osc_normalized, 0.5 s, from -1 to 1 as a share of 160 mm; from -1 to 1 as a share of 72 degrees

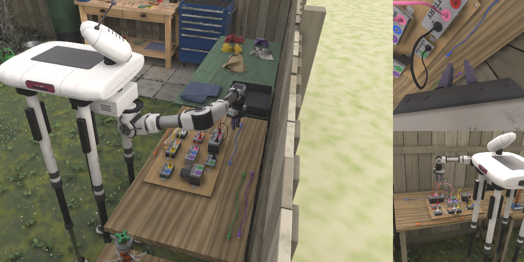R 696 352 1015, 3 -3 -100, 52 85 0, 25. Base. Camera 868 -1113 1984, -21 79 -57, 96 29 4

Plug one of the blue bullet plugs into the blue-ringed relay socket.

[0.311, -0.262, -0.145, -0.179, -0.174, -0.330, 0.54, 0.000, 0.000, 0.000]
